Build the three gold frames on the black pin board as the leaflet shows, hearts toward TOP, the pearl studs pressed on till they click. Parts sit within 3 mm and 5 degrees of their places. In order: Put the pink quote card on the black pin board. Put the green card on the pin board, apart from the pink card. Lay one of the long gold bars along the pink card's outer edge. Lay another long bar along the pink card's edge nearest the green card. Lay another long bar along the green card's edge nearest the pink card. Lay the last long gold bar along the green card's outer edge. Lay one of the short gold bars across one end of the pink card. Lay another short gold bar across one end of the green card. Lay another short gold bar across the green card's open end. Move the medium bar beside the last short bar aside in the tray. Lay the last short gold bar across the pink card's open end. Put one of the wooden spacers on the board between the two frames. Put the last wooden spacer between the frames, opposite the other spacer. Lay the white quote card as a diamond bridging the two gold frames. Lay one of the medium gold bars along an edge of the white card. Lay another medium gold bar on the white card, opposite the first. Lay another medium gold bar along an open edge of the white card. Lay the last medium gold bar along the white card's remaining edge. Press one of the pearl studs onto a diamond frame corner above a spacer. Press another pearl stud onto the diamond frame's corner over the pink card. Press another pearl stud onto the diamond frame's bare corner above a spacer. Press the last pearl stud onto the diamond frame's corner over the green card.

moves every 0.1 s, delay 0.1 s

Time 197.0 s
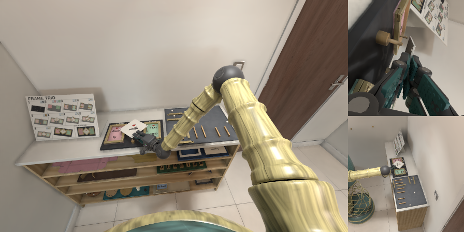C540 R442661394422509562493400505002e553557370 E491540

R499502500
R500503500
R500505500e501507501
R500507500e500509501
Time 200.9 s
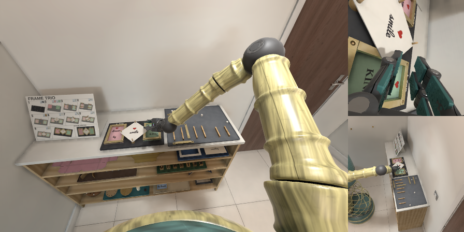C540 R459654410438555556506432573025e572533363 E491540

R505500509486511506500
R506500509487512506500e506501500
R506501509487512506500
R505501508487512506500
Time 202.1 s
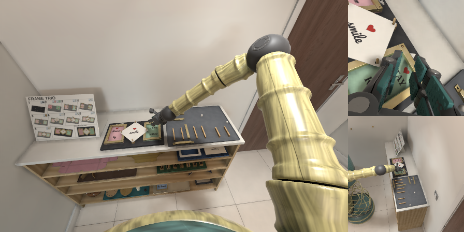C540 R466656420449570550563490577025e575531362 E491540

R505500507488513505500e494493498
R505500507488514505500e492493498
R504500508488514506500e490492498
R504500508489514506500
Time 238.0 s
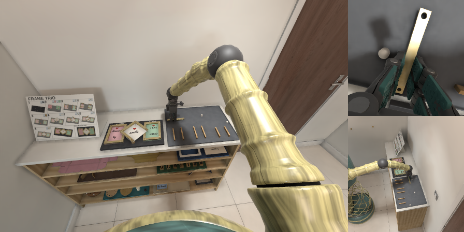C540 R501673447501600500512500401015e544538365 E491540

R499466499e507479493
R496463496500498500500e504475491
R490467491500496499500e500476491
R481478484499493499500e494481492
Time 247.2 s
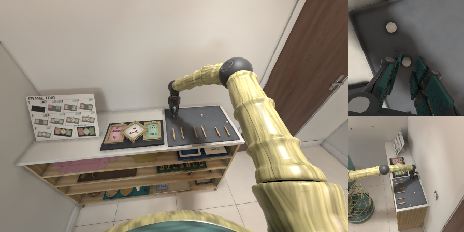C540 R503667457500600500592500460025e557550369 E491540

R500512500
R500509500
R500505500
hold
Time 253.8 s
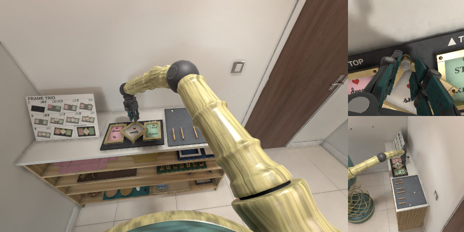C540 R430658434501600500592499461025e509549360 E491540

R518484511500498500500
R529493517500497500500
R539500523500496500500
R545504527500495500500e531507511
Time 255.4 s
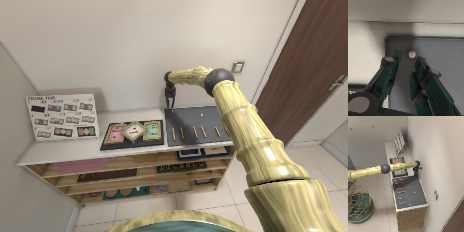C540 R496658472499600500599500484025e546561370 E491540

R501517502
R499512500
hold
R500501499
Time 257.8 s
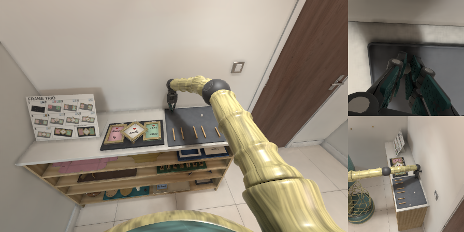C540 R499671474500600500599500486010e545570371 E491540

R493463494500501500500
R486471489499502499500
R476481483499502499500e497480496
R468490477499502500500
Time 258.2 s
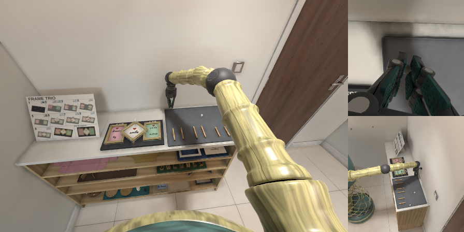C540 R496656472500600501599500484010e546558370 E491540

R462496471500503500500
R458498468500504500500
R455499467500504500500
R456499468499503500500e481487494
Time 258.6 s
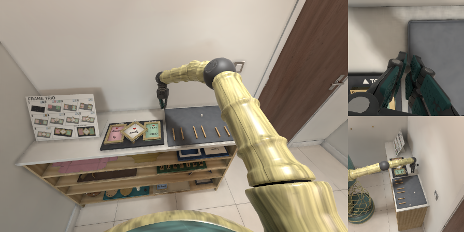C540 R480653460500600501598500480010e541548368 E491540

R457499468499504500500e481489494
R457499468499504500500e477489493
R456498467500504500500e476489493
R455499467500503500500
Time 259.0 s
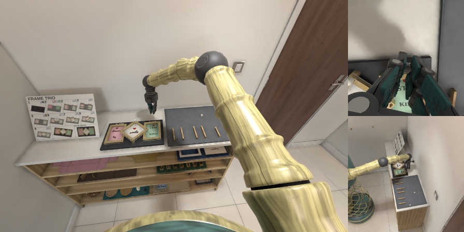C540 R463653448501600500597499475010e532543365 E491540

R455499467500503500500
R456499468499504500500
R457499468499504500500e473496490
R457500467500504500500e474497490
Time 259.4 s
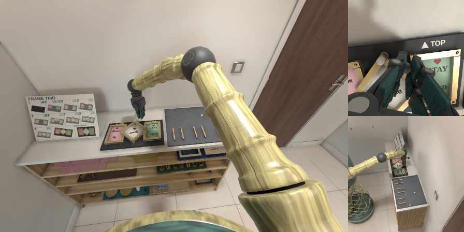C540 R443653433501600501595499470010e519539361 E491540

R458500468500503500500
R458499468500503500500
R460499470500503500500
R465501474500503501500
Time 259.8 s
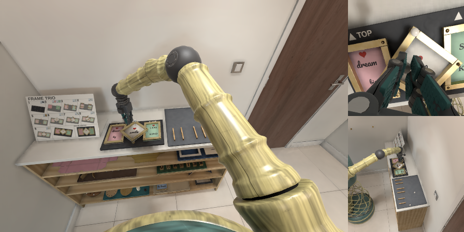C540 R422653418501600500593499464010e506537356 E491540

R476507482500503501500
R487513490e490510499
R494516496e497512502
R498514499
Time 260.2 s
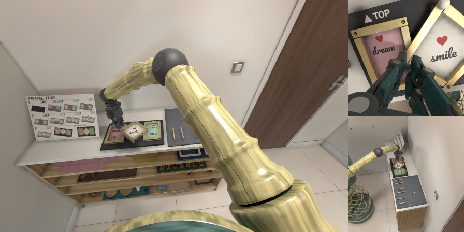C540 R411654410501600500592499461010e498539353 E491540

R499508500
R500502499
hold
R501499501
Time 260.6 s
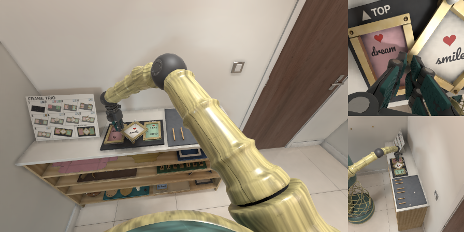C540 R410659409501600500592499461010e497542353 E491540

R501500501
R501502500
R501503500
R500504500
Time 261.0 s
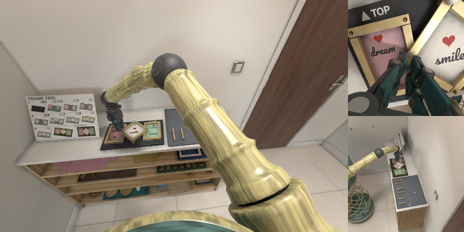C540 R410660409501600500592499461010e497542353 E491540

R500504500
R500505500
R500506500
R500508500
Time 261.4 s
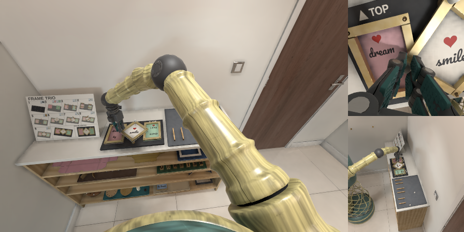C540 R410662409501600500592499461010e497543353 E491540

R500507501
R500508501
R500511501
hold
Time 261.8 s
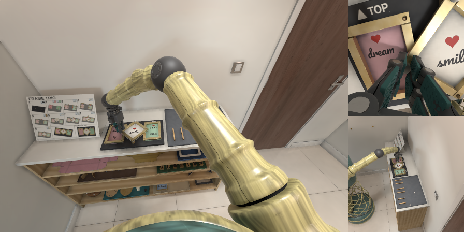C540 R410663410501600500592500460010e496544354 E491540

hold
R500508501
R500505501
R500501501
R500499501
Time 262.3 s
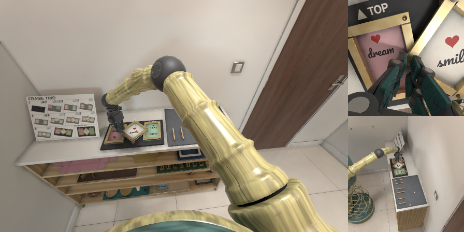C540 R410663409501600500592499461010e496544353 E491540

R500498501
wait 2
R500498501500500499515
hold
R500498501500500500500
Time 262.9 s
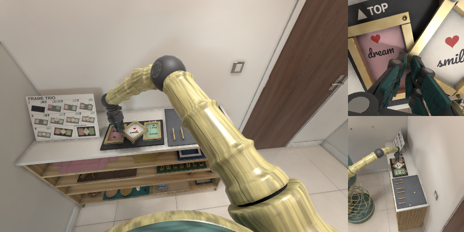C540 R410663409501600500592499461010e496543353 E491540

hold
R500496499
R499491499
R500483500e505491500
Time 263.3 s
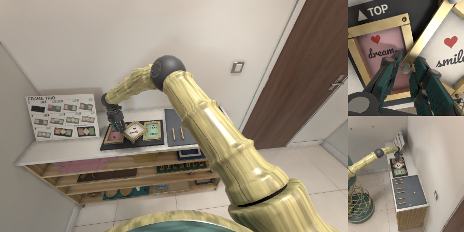C540 R410662409501600500592499461025e496543353 E491540

R502475500e507487500
R510476503
R519482506
R530491511
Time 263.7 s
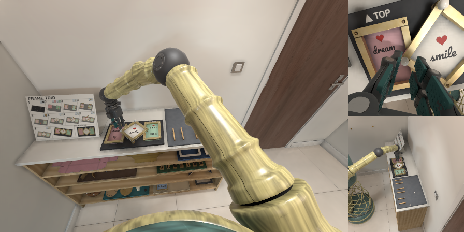C540 R412652410501600500592499461025e500537353 E491540

R540498514
R547501516e536491511
R550502517e538494512
R551502518e537493510
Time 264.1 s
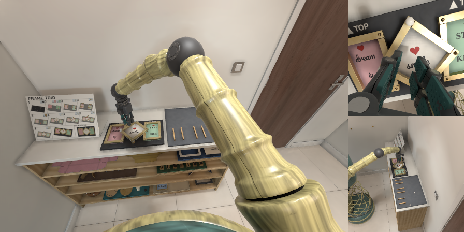C540 R428650415501600500592499461025e512531356 E491540

R552502518e537493508
R551502517e536495507
R550503517e535497506
R550502517e535497505
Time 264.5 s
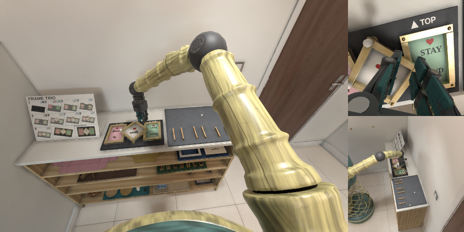C540 R451652423501600500592499461025e529528360 E491540

R550502517e535498504
R551503517500500500500e535499504
R550502518e534500503
R550502518e534501502
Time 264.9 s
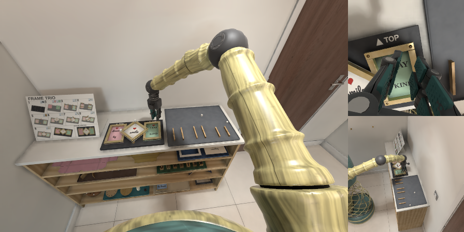C540 R471653430501600500592499461025e544527362 E491540

R550503517e533503502
R550502517e533503501
R551502517e533504500
R551502517e532505499
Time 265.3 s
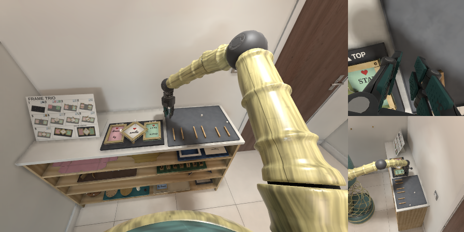C540 R496654438500600500592500461025e559529362 E491540

R550502517e530506499
R549502517e531507498
R550502517
R551502517
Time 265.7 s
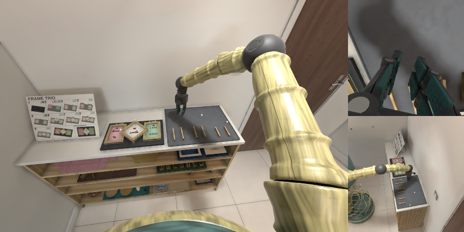C540 R518655446500600500592500461025e573531362 E491540

R550502518
R549502517e527512498
R549502517501501500500e527513498
R547504516e523513498
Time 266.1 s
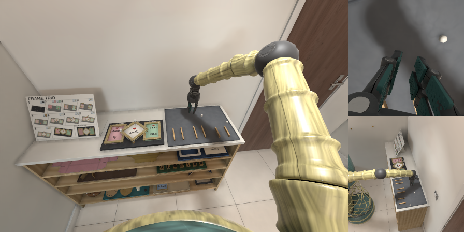C540 R538656452500600499592499461025e585536361 E491540

R542505514
R531509511
R518515506
R508518502
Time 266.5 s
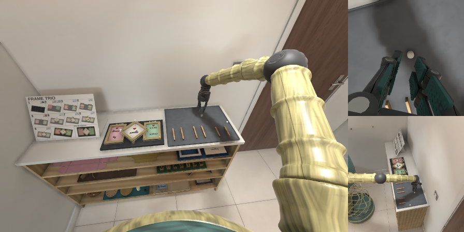C540 R559659459500600500592500460025e593542361 E491540

R502516501
R499511500
R499504500
hold
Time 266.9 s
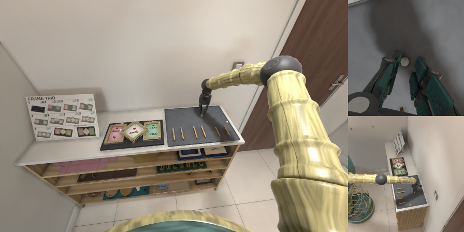C540 R561666460500600500592500460025e593546362 E491540

hold
R498499500
hold
hold
R499499500
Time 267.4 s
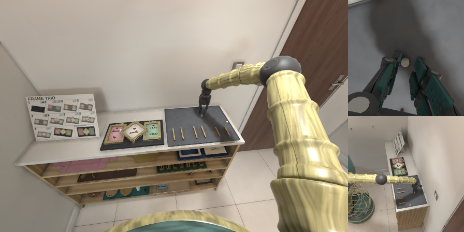C540 R561666460500600500592500460025e592546362 E491540

hold
R500499500
hold
R500500499
R500504499
R499509499
R499512499
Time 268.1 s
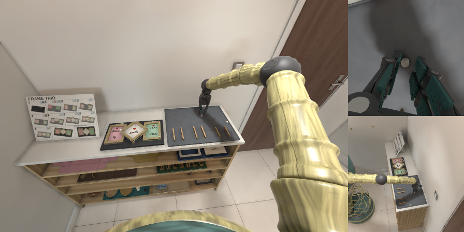C540 R561666460500600500592500460025e592547362 E491540

R499513499e502511502
R499512499e502511502
R500509500e499507502
R500505500
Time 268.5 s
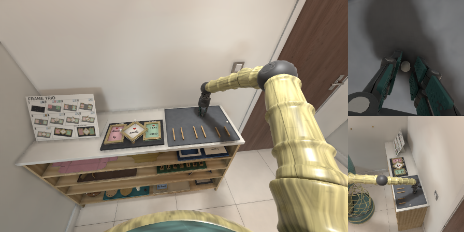C540 R560672460500600500592500460025e592551363 E491540

hold
hold
R500499499500500500475
hold
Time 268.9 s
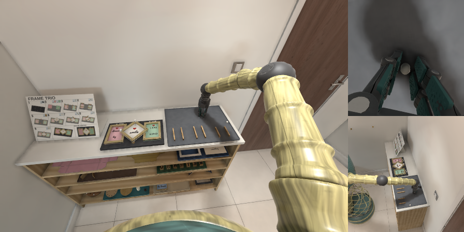C540 R561674460500600500592500460025e592551364 E491540

hold
hold
R500498500
R500493500
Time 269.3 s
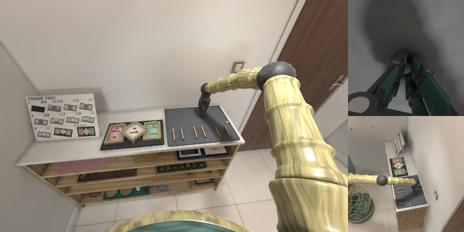C540 R561674460500600500592500460010e592551363 E491540

R499486500
R499473499
R498463498
R493463495
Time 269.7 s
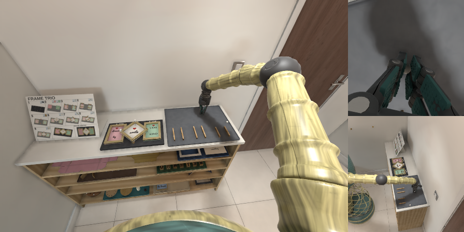C540 R561665460500600500592500460010e593547362 E491540

R485470492e501480494
R475481487
R466491481
R458496476
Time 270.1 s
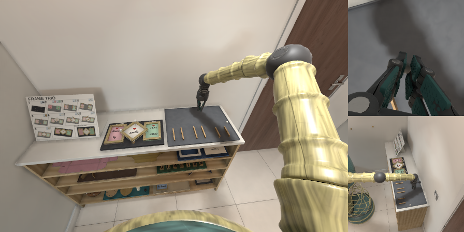C540 R552654455500600501592500460010e593537359 E491540

R454497474e482484499
R453498474e481487500
R453500473e479487500
R453499473e476486500
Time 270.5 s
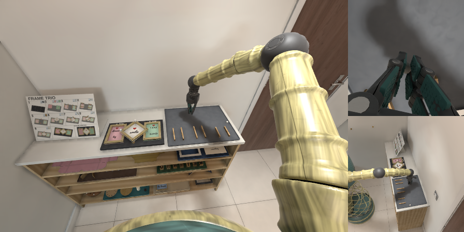C540 R532653444501600501592500460010e585529359 E491540

R453499473e475488500
R452498473e473488500
R452499473e472490500
R453500474499499500500e471491500
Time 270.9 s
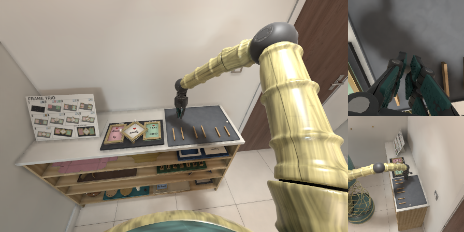C540 R512653433501600501592500460010e573523359 E491540

R454500474e469492499
R453499474e469491498
R453499473e468492497
R453498473e467493497
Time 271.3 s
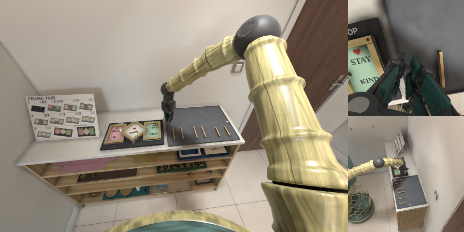C540 R491653421501600500592499461010e560519358 E491540

R453500473e467495496
R453500473e466496496
R453500473e465497495
R452499473e465497494
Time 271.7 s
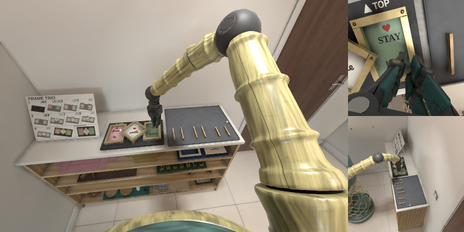C540 R470653410501600500592499461010e544516356 E491540

R453499473e465499494
R454499474500500500500e465499493
R454499474e465500492
R457500476e467502492
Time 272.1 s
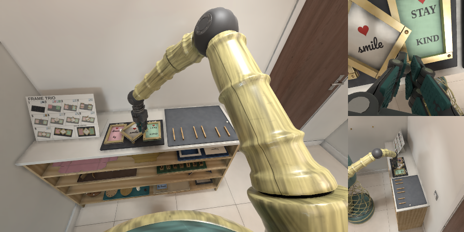C540 R449653398501600500592499461010e528515353 E491540

R463501479e472503493
R475507486e479506496
R486513492e486509500
R493515496e492510503
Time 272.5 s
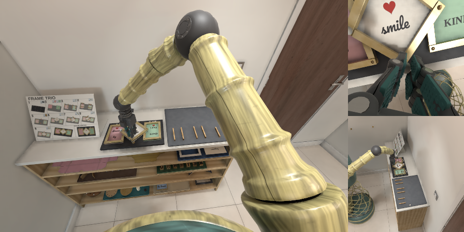C540 R435654391501600500592499461010e516516350 E491540

R498514499e495509503
R500508500e498505502
hold
hold
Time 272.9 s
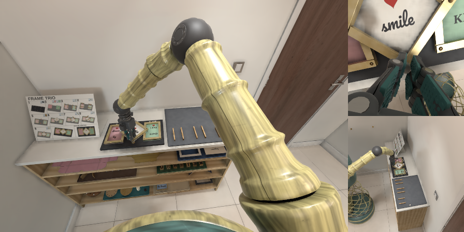C540 R434659390501600500592499461010e513520351 E491540

R501500500
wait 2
R501500499
R502500499
hold
